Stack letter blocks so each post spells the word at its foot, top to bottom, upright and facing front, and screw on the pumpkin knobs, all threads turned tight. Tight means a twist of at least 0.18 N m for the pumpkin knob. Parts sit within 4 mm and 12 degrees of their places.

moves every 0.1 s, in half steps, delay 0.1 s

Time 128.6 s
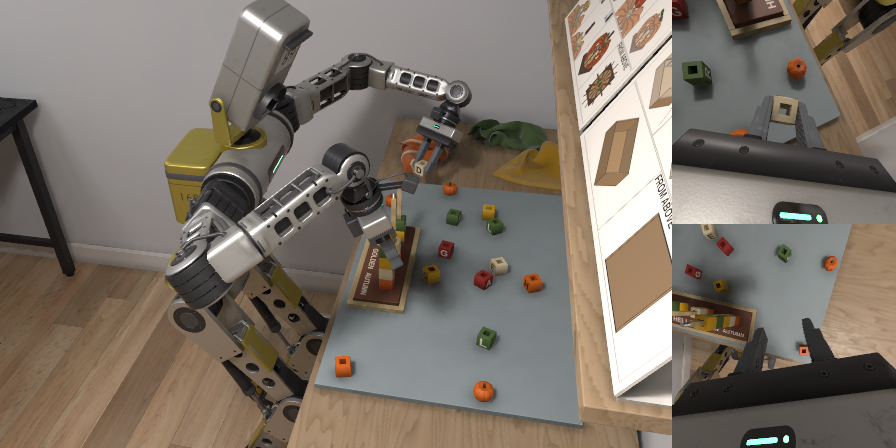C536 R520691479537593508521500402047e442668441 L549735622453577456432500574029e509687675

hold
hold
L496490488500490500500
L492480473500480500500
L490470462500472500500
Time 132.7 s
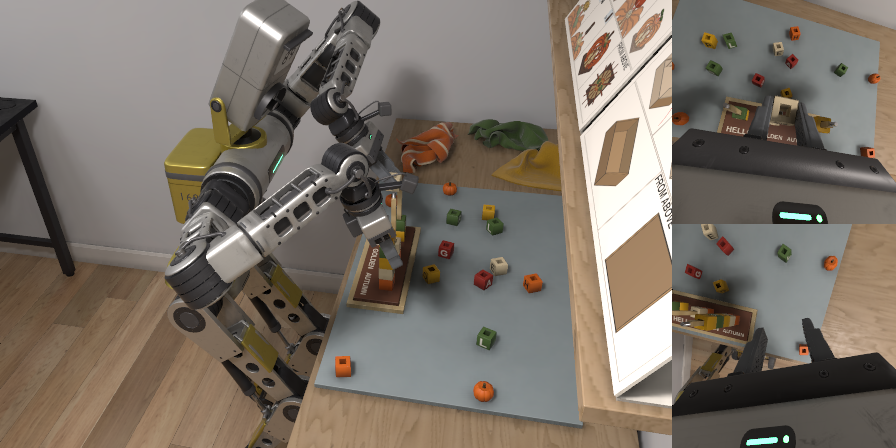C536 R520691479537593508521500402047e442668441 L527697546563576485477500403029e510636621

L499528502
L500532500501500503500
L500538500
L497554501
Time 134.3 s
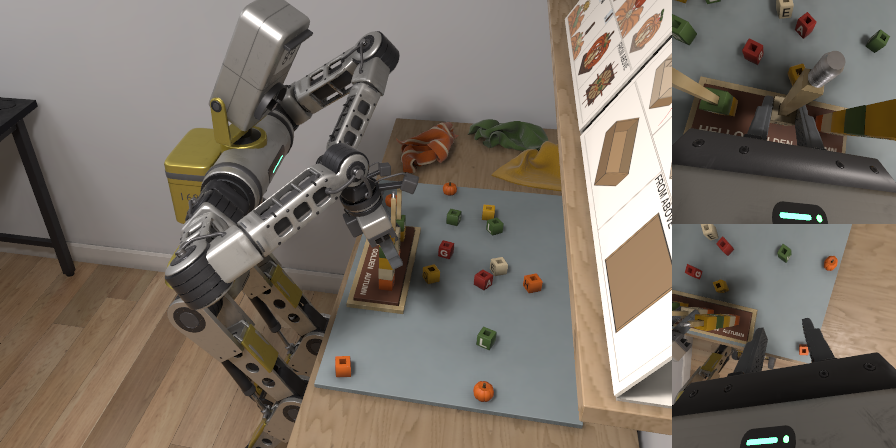C536 R520691479537593508521500402047e442668441 L527731546563577485477500403030e519648607

hold
hold
hold
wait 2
R519512501502492497500 L500472500e488480511
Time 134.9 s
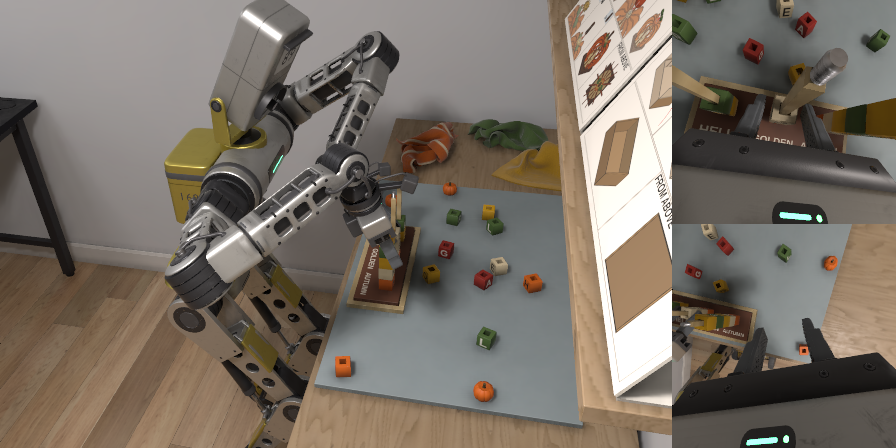C536 R520691479537593508521500402047e442668441 L527731546563577485477500403047e519648607

R539526500503482492500 L500444500e480468525
R555544502504474491500 L501420498e477464537
R564560503505470489500 L501404498e473464542
R569566502506468487500 L502398501e472466544
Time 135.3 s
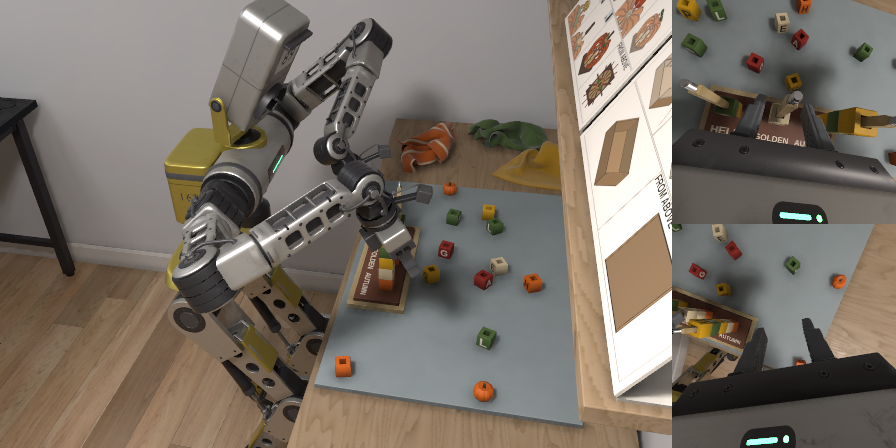C536 R531701479540590518539501408047e446671441 L527714546563577485477500403047e514641615

R569566502506468487500 L503402507502500501500e475472546
R570568505506468487500 L512420532502506504500e485488570
R571568503506468487500 L523444562504512508500e496508597
R570566505508468489500 L531470582505514511500e500526612
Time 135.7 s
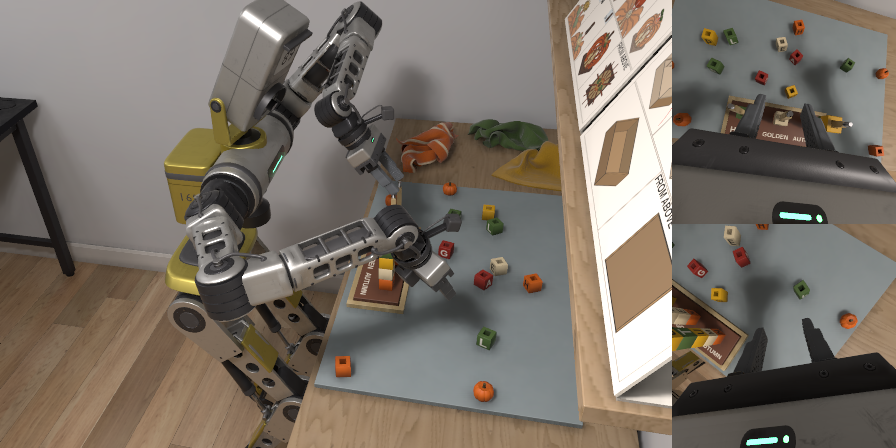C536 R549717480542584534563501422047e455676442 L530695555558580483471501404047e511638631

R568566504510468490500 L533488589505516511500e497542617
R569568502510468490500 L534494592506518512500e492552614
R567566502510468490500 L534494594506518512500e485556606
R551556504507476490500 L534494594506518512500e477558596
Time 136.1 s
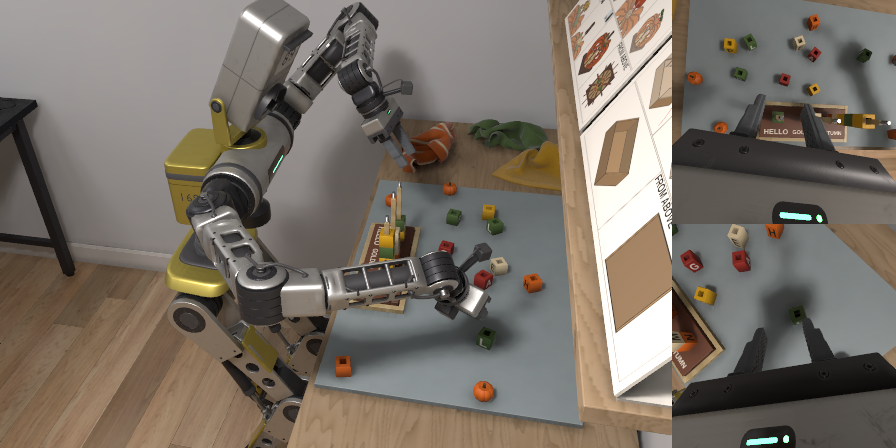C536 R563732480537578550580501439047e469684446 L538694576548585479459501409047e509649657

R533544501505484493500 L531496595506518512500e472558585
R517524500502492497500 L531494595508516510500e470554572
L534494594508516510500e469550559
L534492594506518512500
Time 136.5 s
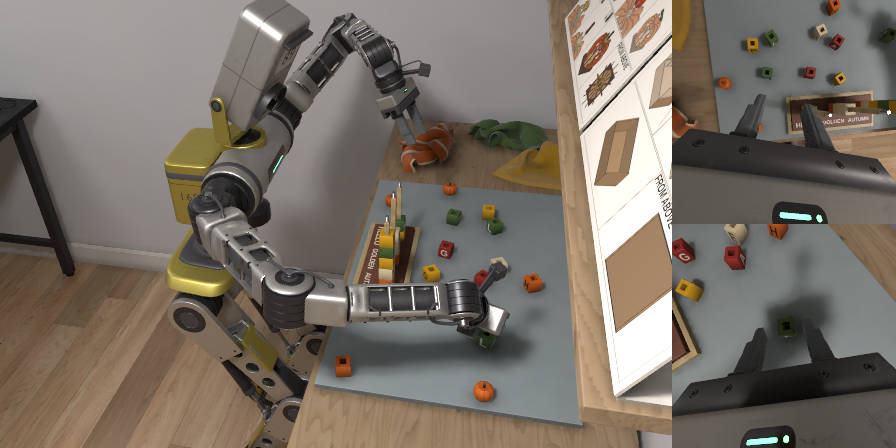C536 R566737481536577553583500444047e475688449 L545693597538590477447501415047e502661674

L532492590506518512500
L526496574506514509500
L518498554504510505500
L509498528503506502500
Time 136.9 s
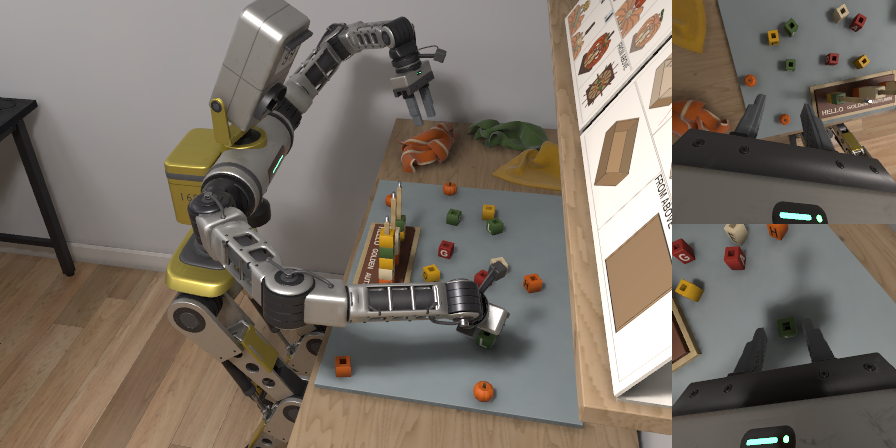C536 R566737481536577553583500444047e474688449 L550692612530593476439500421047e498669680

hold
hold
hold
hold
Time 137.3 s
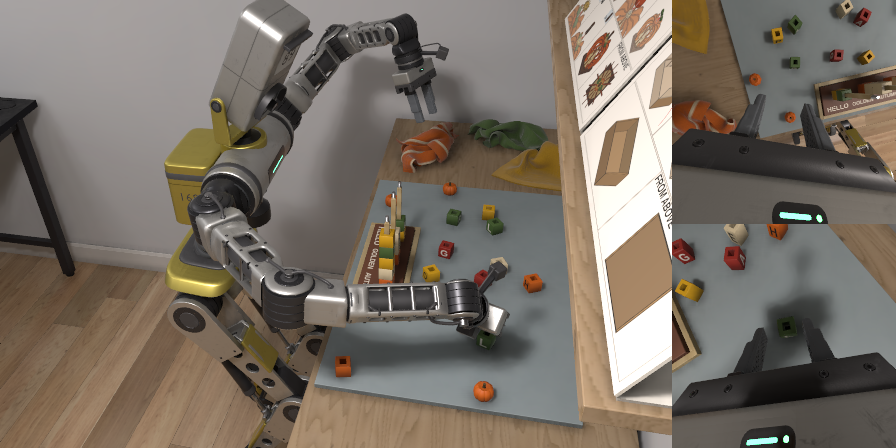C536 R566737481536577553583500444047e474688449 L550692612529593477438500421047e498669680

R508520510
R514538519
R514544519
R510540514
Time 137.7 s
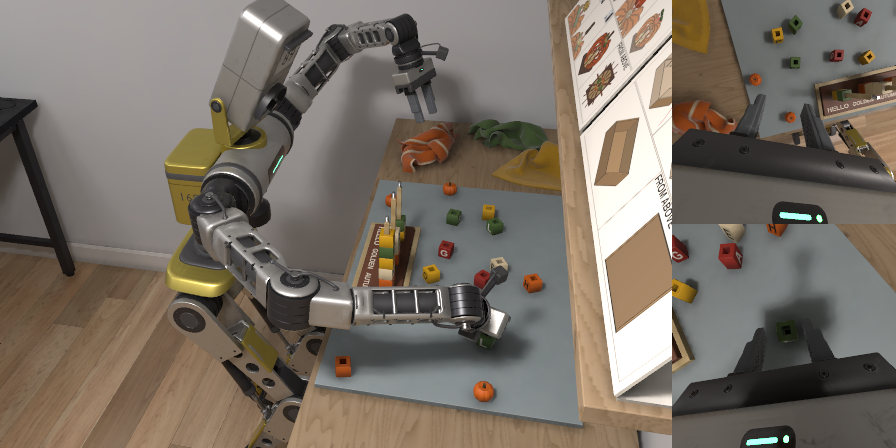C536 R569743484536577553583500444047e477691451 L550692612529593477438500421047e498669680

R507536507
R504530505
R501518503
R500506500
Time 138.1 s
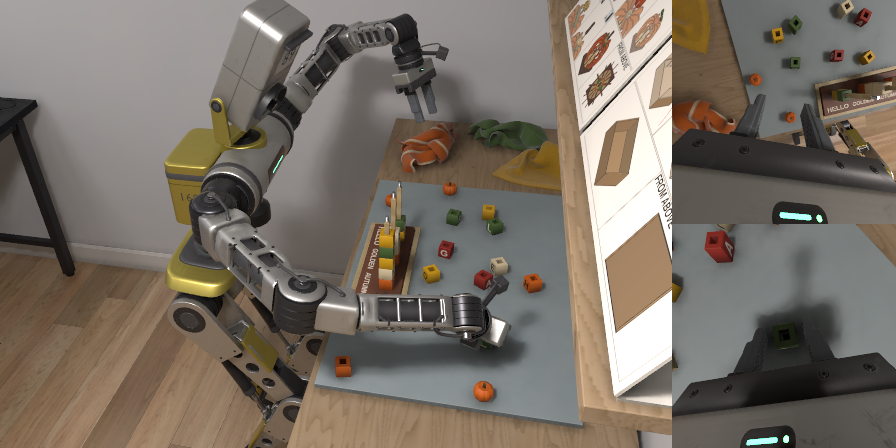C536 R569750485536577553583500444047e479694452 L550692612529593477438500421047e498669680

hold
R500500500500500500460
R500500500500500500460
R500500500500500500460
